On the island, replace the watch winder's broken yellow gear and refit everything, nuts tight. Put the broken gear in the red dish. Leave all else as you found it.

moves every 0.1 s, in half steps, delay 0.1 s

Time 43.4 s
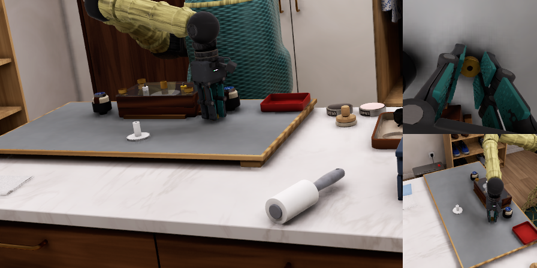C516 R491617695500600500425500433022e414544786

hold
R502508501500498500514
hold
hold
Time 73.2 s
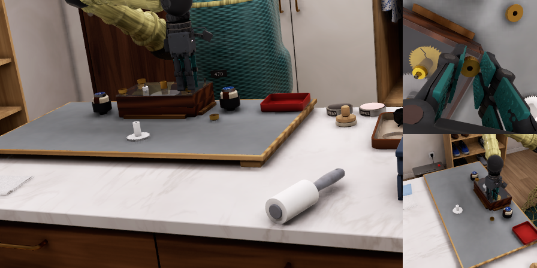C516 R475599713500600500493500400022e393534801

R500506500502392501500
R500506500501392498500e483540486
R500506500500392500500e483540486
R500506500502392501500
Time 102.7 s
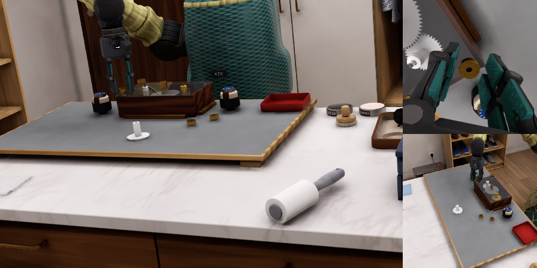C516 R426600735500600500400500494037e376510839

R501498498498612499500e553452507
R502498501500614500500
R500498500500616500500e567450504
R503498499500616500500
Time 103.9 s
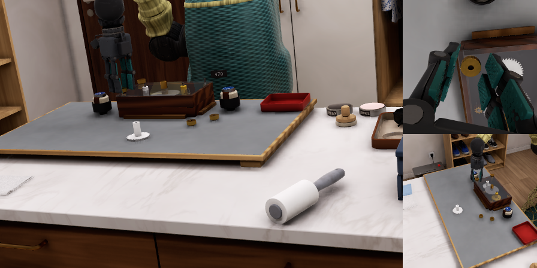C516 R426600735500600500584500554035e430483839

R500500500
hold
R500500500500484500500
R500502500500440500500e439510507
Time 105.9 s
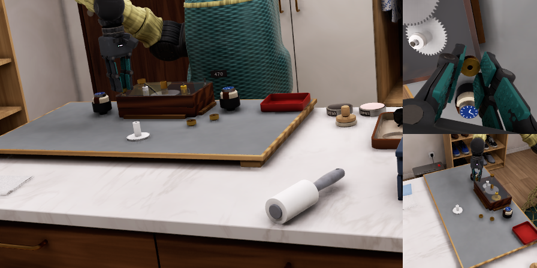C516 R426599735499600500432500427023e369519838

R502504497498390499500
R502506497500392500500e471544490
R502506497500392500500
R502506497501392498500e475542490
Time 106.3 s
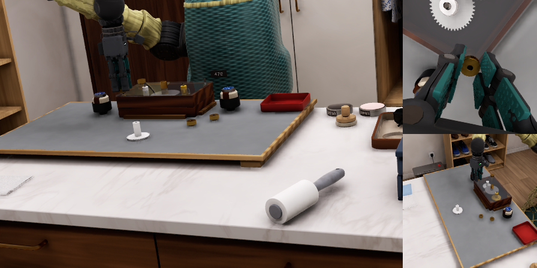C516 R426599735499600500508500400023e362528836

R502506497501392498500
R502506497500392500500e478542490
R504506498500392500500
R501506498500394500500e482536490
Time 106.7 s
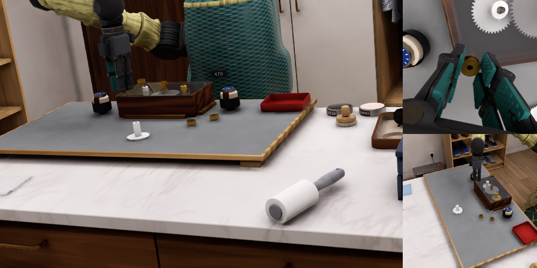C516 R426599735500600500577500437023e358536834

R501506498500396500500
R501506498500396500500e487534491
R501506498500396500500
R501506498500396500500e488534489
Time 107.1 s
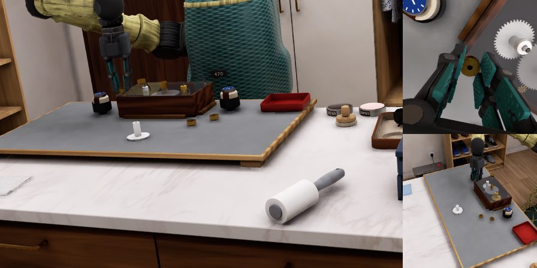C516 R426599735500600500600500510022e356542832

R501504498500414500500
R501500498500454500500
R501496498500484500500
hold
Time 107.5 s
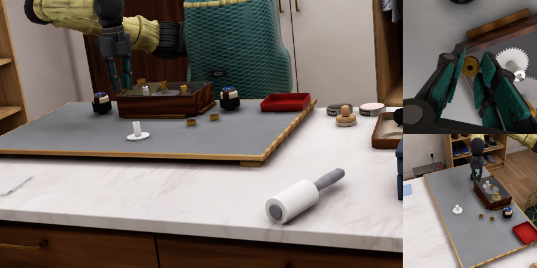C516 R426599735500600500588500548022e355545831

hold
R500484500500526500500
R496474502500556500500e505480511
R480472508499580502500e497480522
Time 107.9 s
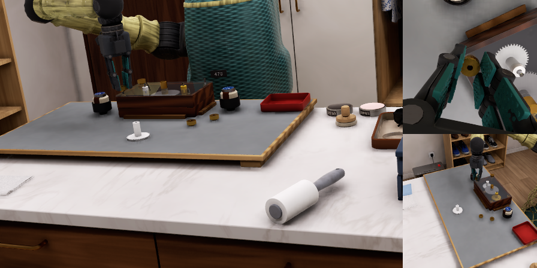C516 R426596735500600500596500529022e355543832

R460480516500596500500e489478538
R438486524498602499500e479480553
R427498530500604500500e472490559
R420508533500604500500e471496560
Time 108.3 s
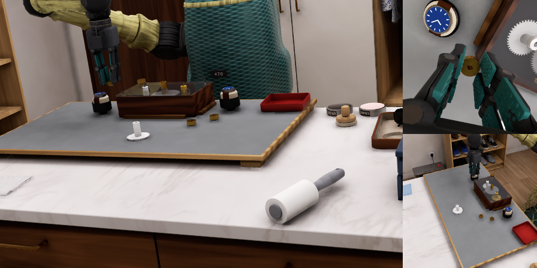C516 R413593740501600500589499455022e351539843

R420514533502604501500e472498559
R423516532502604501500e474500557
R425522532499604502500e476504554
R427528530499604502500e477506552
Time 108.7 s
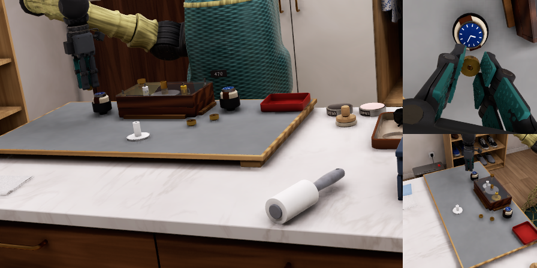C516 R396597746500600500530499405022e345540855

R431532528500606500500e480506547
R448538520500604500500e488504533
R467542514502604501500e494500520
R486550507502602501500e501496506
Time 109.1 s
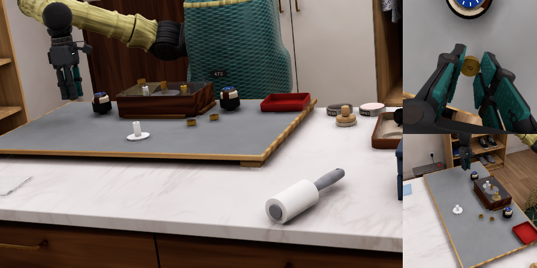C516 R383606751500600500452500412022e341541863

R499556502500598500500e504494498
R503550499500586500500e503496495
R500536500500568500500
R500522500499540502500
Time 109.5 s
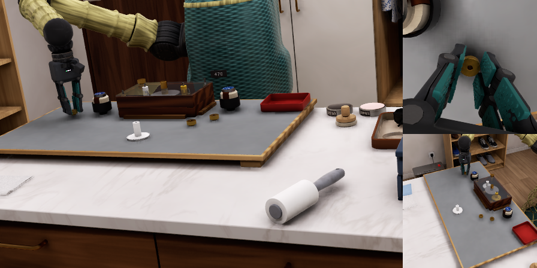C516 R383617751500600500409500459022e342540862

R502510501
hold
hold
R502510501501500498513
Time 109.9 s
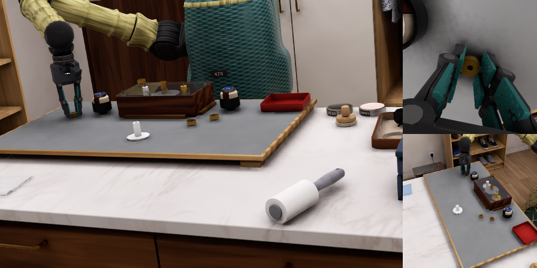C516 R383617751500600500406499465023e343539863

hold
R503510499500498500500
hold
hold
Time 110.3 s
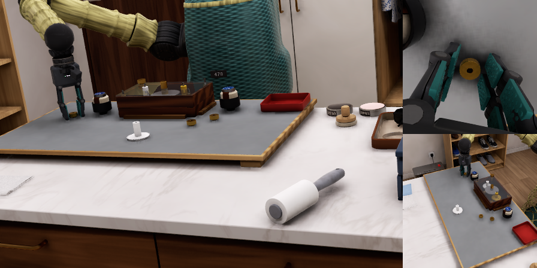C516 R383619751500600500406500465036e342539862

hold
R500498500
hold
hold
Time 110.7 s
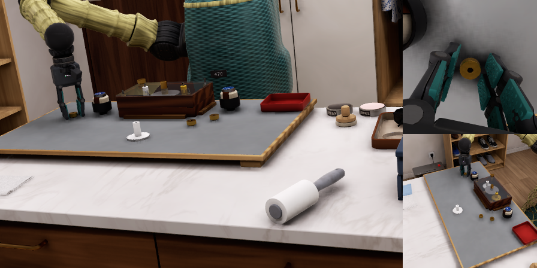C516 R383619751500600500406500465036e342539862

R502482501500526500500
R500464500500556500503e511476505
R503444499500580500500e516466508
R503436499500596500500e525454510
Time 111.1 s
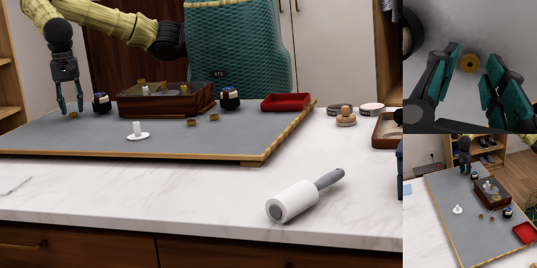C516 R383612751500600500400500502039e345535864

R511438502500604500500e532446510
R521446505500604500500e536442507
R543458507500600500500e539440502
R565468510500596500500e546438500
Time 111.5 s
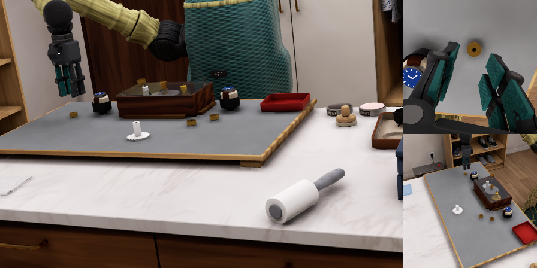C516 R388600752500600500430500572039e352522865

R577476511500594500500e554434498
R582478514500594500500e561432495
R584482515498596499500e568430495
R585488514498598499500e577428497
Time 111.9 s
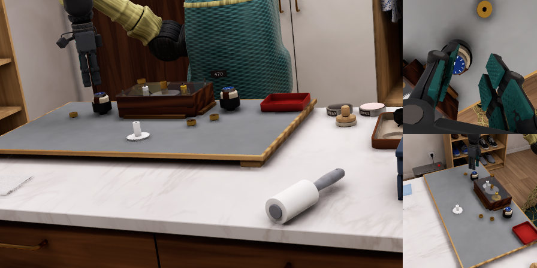C516 R406595756499600500496500600039e366507865

R588490513499600497500e588426494
R589490514499602497500e600424495
R582492514500596500500e602432496
R569494513500582500500e593444498
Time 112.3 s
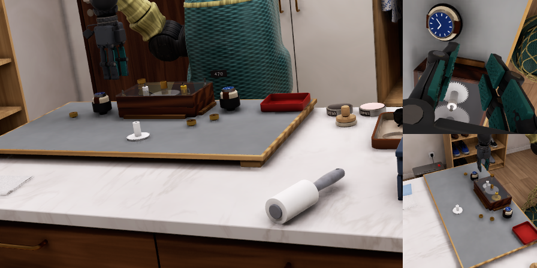C516 R424594759499600500566501575039e388490864

R558498510499570497500
R549498509499562497500e611446503
R539498507500550500500e641442501
R531496504500540500500e651448501
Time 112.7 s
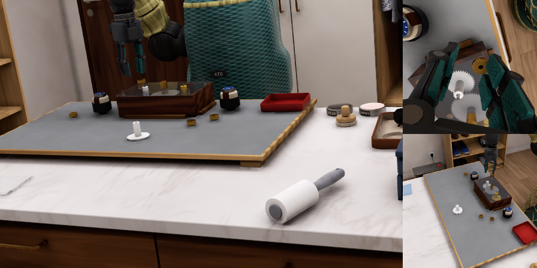C516 R435594761500600500593500537039e413478864

R521496502500532500500e633464500
R509498501500518500500e575484500
R502500501500506500500
hold
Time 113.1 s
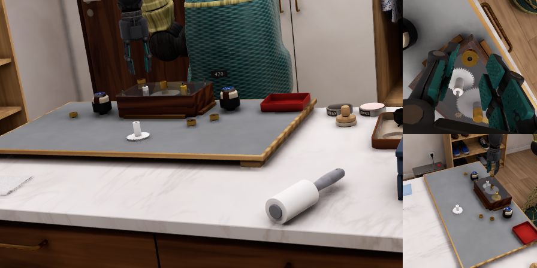C516 R438593761500600500598500521039e431474864

hold
R503510499e507500493
R501524498e519500486
R498532499e532500481
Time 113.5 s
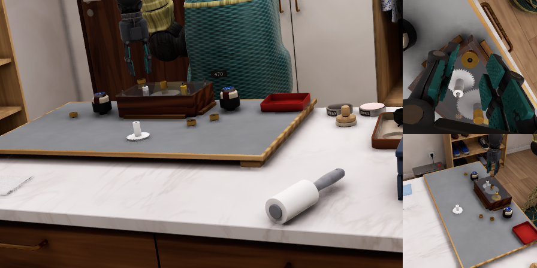C516 R438596761500600500598500522039e433474862

R500532500e541500479
R502522501e536500486
Re526498493
R500502500
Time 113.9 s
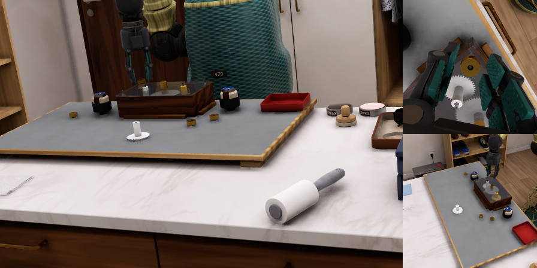C516 R438601761500600500598500521039e441474859

hold
hold
R500498500500500500473
hold
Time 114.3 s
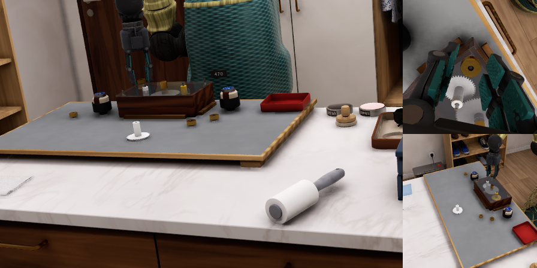C516 R438601761500600500598500522037e441474859

hold
hold
hold
hold
R500500500500450500500
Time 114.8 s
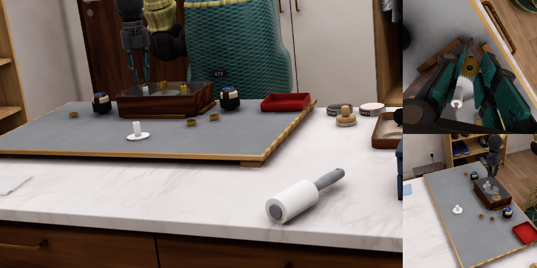C516 R438601761500600500598500521023e441474859

R500502500500400500500e399514507
R498502499500384500500e375524507
R498502499500382500500
R498502499501380498500e375540500
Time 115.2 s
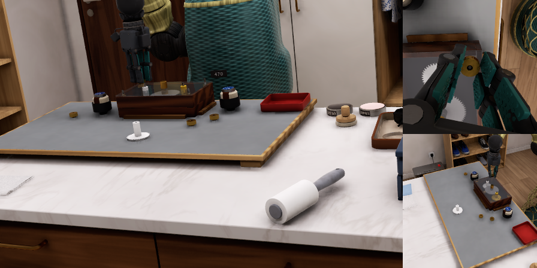C516 R438601762499600500551501586023e418478860

R499502497501382498500e375548495
R499502497501382498500e380554492
R499502497501382498500
R499504497501382498500e398562487
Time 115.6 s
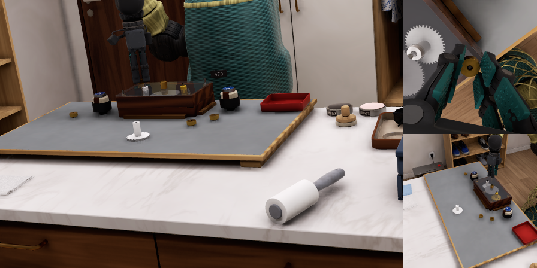C516 R438600762500600500465500594023e394488859

R499504497500382500500e404566486
R499504497500382500500
R499504497500382500500e423566482
R501504498500384500500
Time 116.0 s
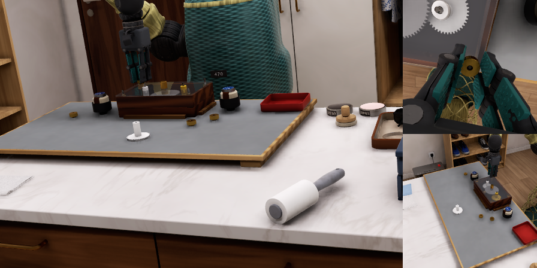C516 R438600762499600500405499531023e376502856

R501504498501386498500e440562481
R502504497501386498500
R502504497500386500500e450560481
R502504497500390500500
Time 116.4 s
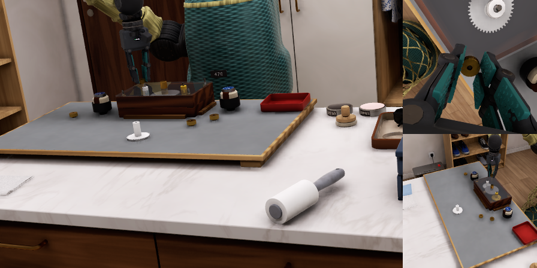C516 R438600762499600500415499448023e365514852

R501504498500392500500e462552484
R501504498500392500500
R501504498501392498500e470548484
R501504498501392498500
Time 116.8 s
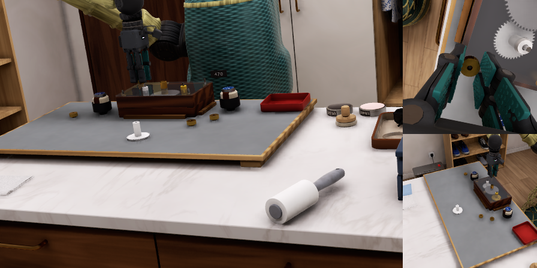C516 R437600762499600500479500402023e358524849

R504504498501392498500e475546483
R503504499500392500500
R503504499500392500500e478542485
R503504499500392500500
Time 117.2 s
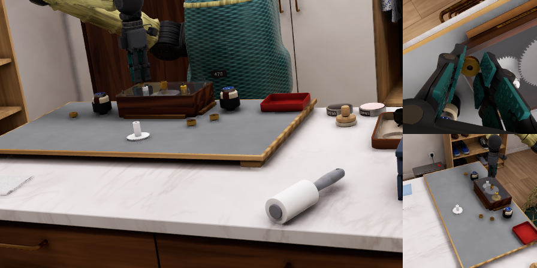C516 R437600761500600500557500418023e353533846

R503504499500392500500e484540484
R503504499500392500500
R503504499500394500500e487536487
R503504499500396500500
